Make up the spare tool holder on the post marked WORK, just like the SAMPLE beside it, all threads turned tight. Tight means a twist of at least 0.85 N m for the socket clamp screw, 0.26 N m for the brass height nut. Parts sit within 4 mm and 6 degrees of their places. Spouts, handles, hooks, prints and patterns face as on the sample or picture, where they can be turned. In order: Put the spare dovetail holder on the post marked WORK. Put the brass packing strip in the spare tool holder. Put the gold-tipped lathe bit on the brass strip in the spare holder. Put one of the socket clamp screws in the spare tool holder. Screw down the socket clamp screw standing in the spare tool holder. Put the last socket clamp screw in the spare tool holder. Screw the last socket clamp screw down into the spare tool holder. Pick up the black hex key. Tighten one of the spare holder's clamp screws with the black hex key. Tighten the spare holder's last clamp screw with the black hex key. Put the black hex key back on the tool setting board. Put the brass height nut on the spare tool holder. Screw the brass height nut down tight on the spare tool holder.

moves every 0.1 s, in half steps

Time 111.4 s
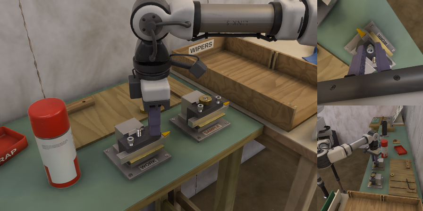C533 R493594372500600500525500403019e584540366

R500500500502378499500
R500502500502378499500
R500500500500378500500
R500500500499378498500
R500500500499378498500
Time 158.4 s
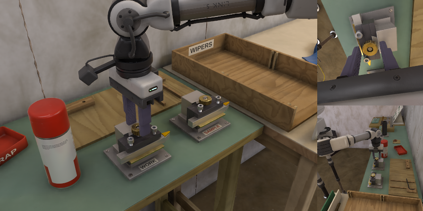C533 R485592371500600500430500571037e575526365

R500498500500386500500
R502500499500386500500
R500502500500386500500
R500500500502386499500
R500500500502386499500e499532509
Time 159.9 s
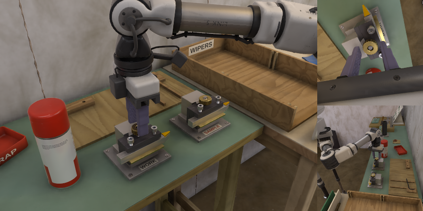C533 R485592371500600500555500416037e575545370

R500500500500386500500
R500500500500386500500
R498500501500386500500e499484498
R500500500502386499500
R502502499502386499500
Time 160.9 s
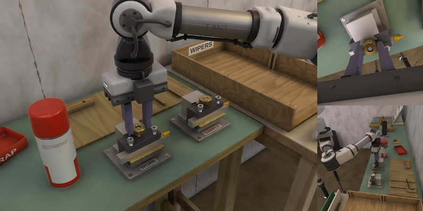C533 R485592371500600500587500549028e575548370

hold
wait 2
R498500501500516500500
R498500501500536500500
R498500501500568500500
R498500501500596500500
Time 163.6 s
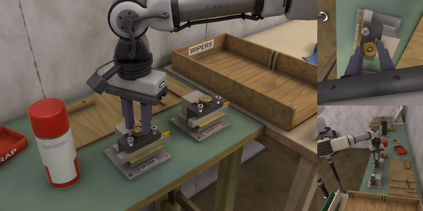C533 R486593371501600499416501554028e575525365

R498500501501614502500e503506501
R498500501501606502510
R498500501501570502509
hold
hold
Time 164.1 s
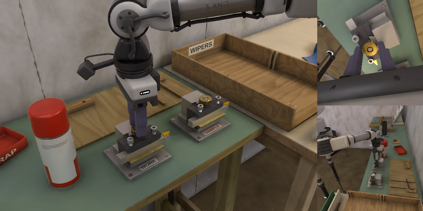C533 R485593371500600500461500592037e575524365

hold
hold
R500500500500500500500
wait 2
R502496499500456500500
R502494499500410500500
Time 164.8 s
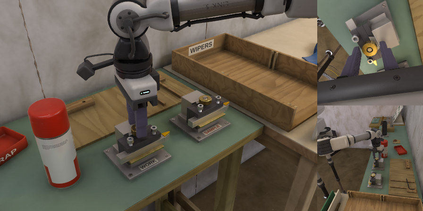C533 R485592371500600500453500588037e575525365

R503496501500386500500
R501498502502384499500e502538512
R500500500502384499500
R499500498500382500500
R500500500500384500500
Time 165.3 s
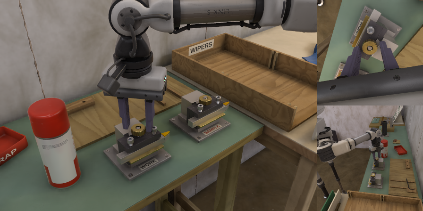C533 R485592371500600500400500509037e576533367

R500500500502384499500
R500500500502384499500
R500500500502382499500
R500500500500384500500
R500500500500384500500
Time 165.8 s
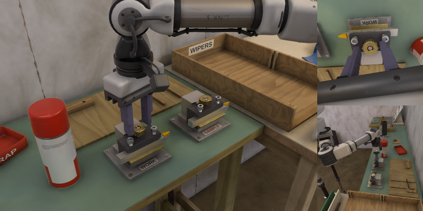C533 R485592371500600500439500421037e576539369

R500500500500384500500e498530505
R500502500501384497500
R500502500502384499500
R500500500500382500500
R500500500500382500500
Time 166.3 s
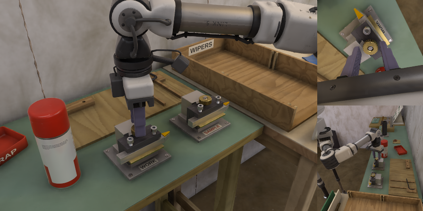C533 R486592371500600500534500406037e575545370

R500500500500384500500
R500500500502384499500
R500500500502384499500e499484498
R500500500500384500500
R500500500499384498500
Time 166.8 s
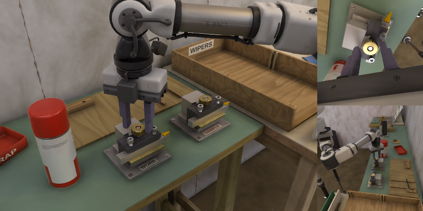C533 R485592371500600500598500478037e575545370

R500502500499382498500
R500504500502390499463
R500502500500428500500
R500502500500470500500
hold
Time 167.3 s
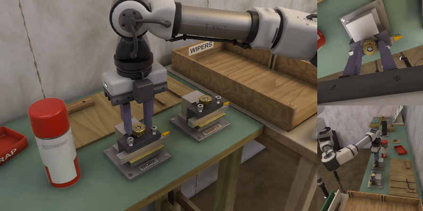C533 R485592371500600500588500548029e575548370

hold
hold
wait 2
R500500500500516500500
R500500500500536500500
R500500500500568500500
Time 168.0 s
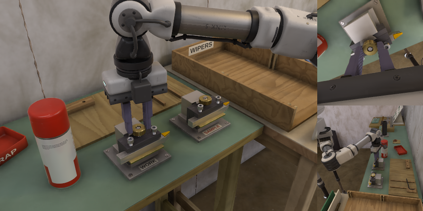C533 R485592371500600500594500534028e575548370

R500500500500594500500
R500500500500608500500
R500500500500612500500
R500500500500614500500
R500500500501614502500
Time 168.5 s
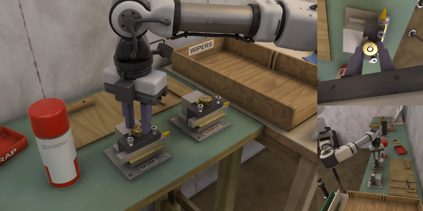C533 R486592371500600500583500444028e575543369

R500500500501614502500
R500500500500612500500
R498500501498612501500
R500500500501614502500e505486496
R500500500501614502500
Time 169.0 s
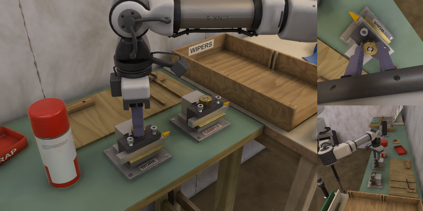C533 R486592371500600500500500400028e576538368

R498500501500614500500
R498500501500614500500
R498500501501614502500
R499500503501612502500
R499500503501612502500
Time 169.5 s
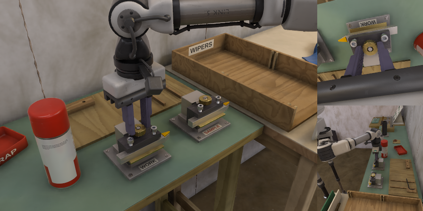C533 R486592371500600500418500443028e576532367

R499500503500612500500
R499500503500614500500
R499500503501614502500
R499500503501614502500e502500499
R499500503501614502500e503506501
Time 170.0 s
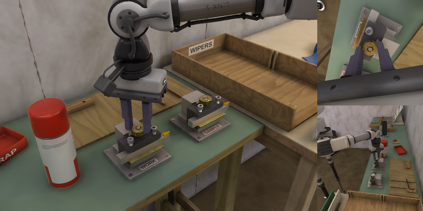C533 R486593371500600500407501536028e575525365

R499500503501614502500
R499500503501612502500
R501500502501606502510
R501500502501570502509e500484494
R501500502500530500500
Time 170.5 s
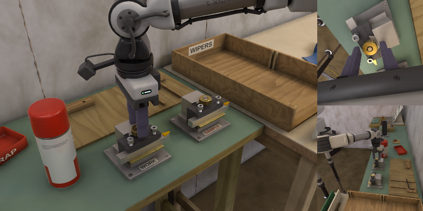C533 R486593371500600500461500592038e575521363

hold
hold
hold
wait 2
R499498498500458500500
R499494498500416500500
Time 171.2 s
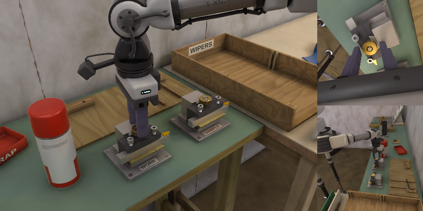C533 R486592371500600499454501589037e575522364

R500496500502390499500
R498498501502390499500
R500500500500388500500
R498500501500388500500
R501500502500390500500e502536510
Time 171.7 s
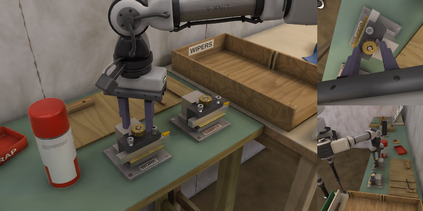C533 R485592371500600500401500514037e576529366

R500500500502390499500
R500500500502390499500
R501500497500388500500
R500500500500388500500
R501500502500390500500
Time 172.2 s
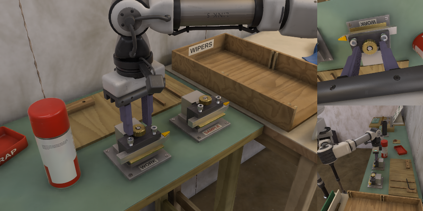C533 R485592371500600500432500427037e576536368

R500500500502390499500
R500502500502390499500
R500500500500388500500e498528505
R500500500499390498500
R500500500499390498500
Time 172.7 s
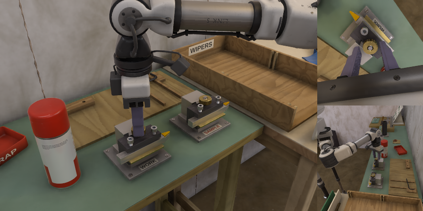C533 R485592371500600500520500402037e575542369

R500502500500390500500
R500504500500388500500
R500508500500396500463
R499508498500430500500
R500504500
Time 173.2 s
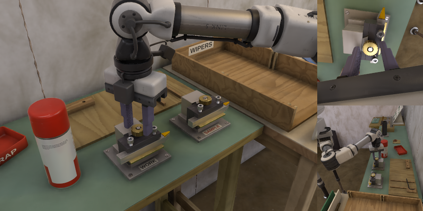C533 R485593371500600500587500451037e575547370

hold
hold
hold
hold
hold
R500500500500516500500
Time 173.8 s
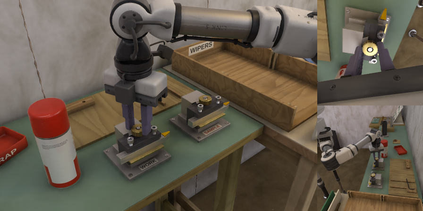C533 R485593371500600500588500452028e575547370

R500500500500536500500
R500500500500570500500
R500500500500598500500e497490499
R500500500500614500500
R500500500500618500500
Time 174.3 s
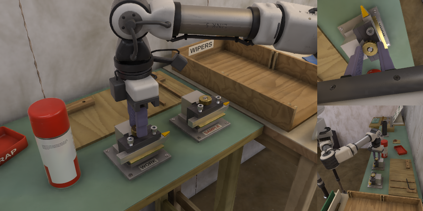C533 R485593371500600500534500406028e575545369

R500500500500618500500
R500500500500620500500
R500500500500620500500
R498500501500620500500
R498500501501618502500
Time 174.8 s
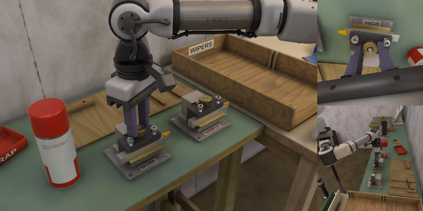C533 R486593371501600500437500422028e576538368

R498500501501618502500e500480496
R499500503501618502500
R498500501498620501500
R498500501501620502500
R498500501501620502500
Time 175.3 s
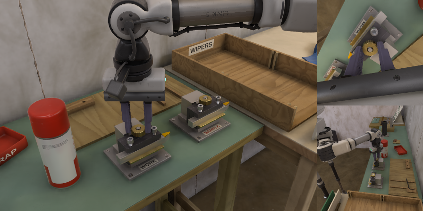C533 R486593371501600500401501513028e575532367

R498500501501618502500
R498500501499618503500
R498500501499618503500e499474492
R498500501501612502510
R499500503501574502509
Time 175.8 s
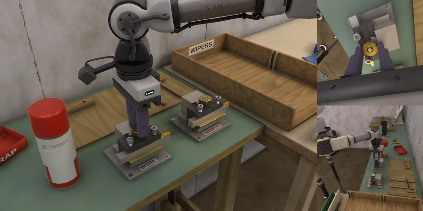C533 R486593370501600500456500590028e575524365

R499498503501532502500
hold
R500500500
hold
hold
hold
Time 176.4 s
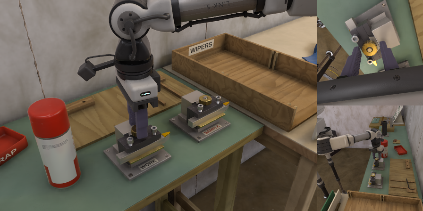C533 R485593371500600500461500592037e575523364

R500494500500458500500
R500490500499414498500
R500492500499390498500
R500498500502390499500e500534511
R500500500502390499500
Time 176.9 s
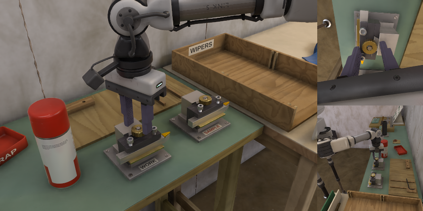C533 R485592371500600500413500550037e575528366

R500500500500388500500
R500500500500388500500
R500500500500390500500
R500500500502390499500
R500500500500390500500e498530507
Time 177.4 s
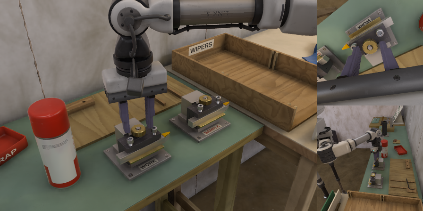C533 R485592371500600500409500458037e576535368

R500500500500388500500
R500500500500388500500
R500500500502390499500
R500500500502390499500
R500502500500390500500
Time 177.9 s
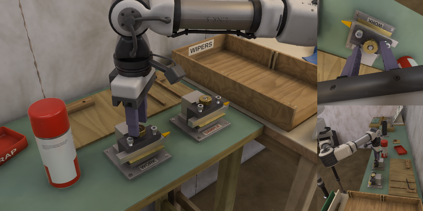C533 R485592371500600501482501402037e576541369

R500500500500388500500
R500500500500388500500
R500500500502388499500e495524504
R500506500500390500500
R499510498499396498463
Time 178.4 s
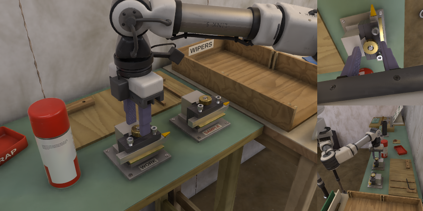C533 R485592371499600500570500429037e575547370

R500508500500432500500
R498504501500472500500
R500502500500496500500
hold
hold
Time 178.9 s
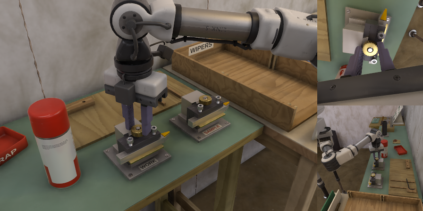C533 R485593371500600500588500453029e575548370

R500500500
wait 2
R500500500500516500500
R500500500500536500500
R500500500500570500500
R500500500500598500500
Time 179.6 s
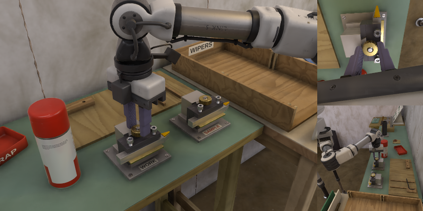C533 R485593371500600500568500427029e575547370

R500500500500614500500
R498500501500618500500
R498500501500618500500e499484498
R498500501500620500500
R498500501500620500500
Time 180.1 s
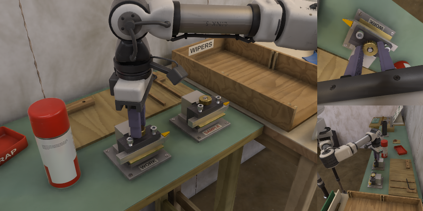C533 R486593370501600500474500404029e575542369

R499500503501620502500
R499500503501618502500
R499500503501618502500
R499500503501620502500e500480496
R497500503501620502500
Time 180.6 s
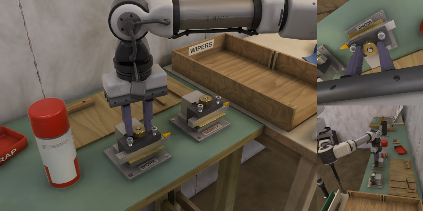C533 R486593370501600500404501472029e576536368

R497500503501620502500
R498500505501620502500
R498500505501620502500
R500500504501620502500
R499500503501618502500e501474491
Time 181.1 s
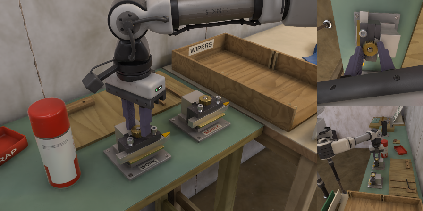C533 R485593370501600499426501567029e575529366

R499500503501612502510
R499500503501574502508
hold
R499500503503506501500
hold
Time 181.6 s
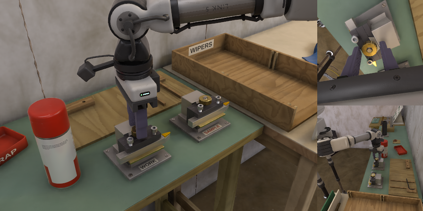C533 R485593371500600500461500592037e575525365

hold
hold
hold
R500494500500456500500
R502488499500414500500
R503490501500390500500
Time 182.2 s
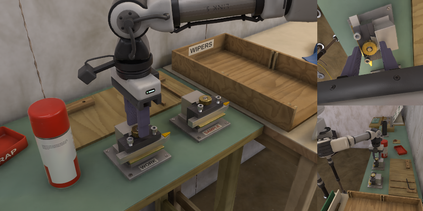C533 R485592371500600500438500578037e576527365

R500496500500390500500e502534510
R500500500499390498500
R499500498502390499500
R500500500502390499500
R500500500500388500500
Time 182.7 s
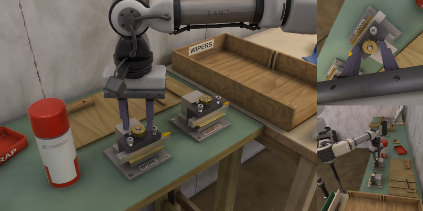C533 R486592371500600500400500495037e576534367

R498500501500388500500
R500502500500390500500
R500502500502390499500e500530506
R500500500502390499500
R500500500500388500500
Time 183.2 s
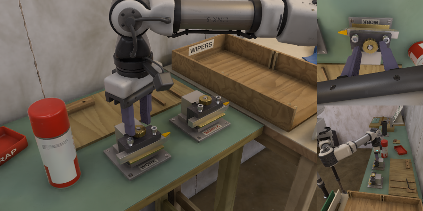C533 R485592371500600500447500416037e576541369

R500500500499388498500
R500500500500388500500
R500500500502390499500
R500500500502390499500
R500502500500390500500
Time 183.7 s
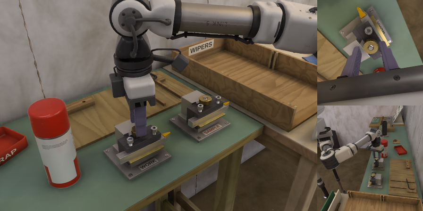C533 R485592371500600501538501408037e575545370

R500508500500388500500e497530503
R500512500500396500463
R500510500500432500500
R500504500499472498500
hold
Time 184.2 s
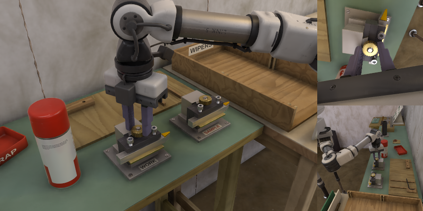C533 R486593371500600500588500453029e575550370

R500502500500500500500
hold
hold
hold
R500502500500516500500
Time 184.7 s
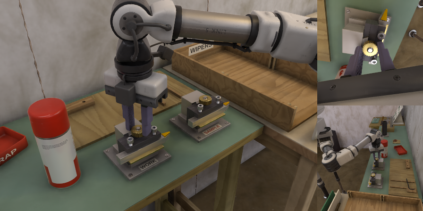C533 R486593371500600500588500453029e575550370

R500502500500536500500
R500502500500568500500
R500502500500596500500
R500502500500614500500
R498502501500616500500
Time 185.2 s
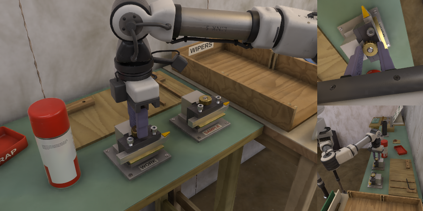C533 R486594371500600500535500406029e575547370

R498502501500616500500
R498502501500616500500
R498502501501618502500
R499502503501618502500e501488497
R499502503499616503500
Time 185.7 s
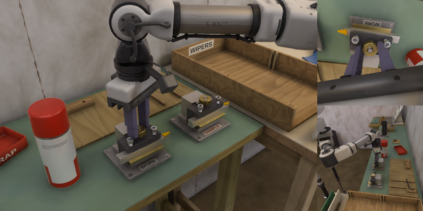C533 R486594370501600500440501420029e575542369

R499502503498614501500
R499502503501600502500
R499502503501582502500
R499502503501564502500
R500502504501552502500
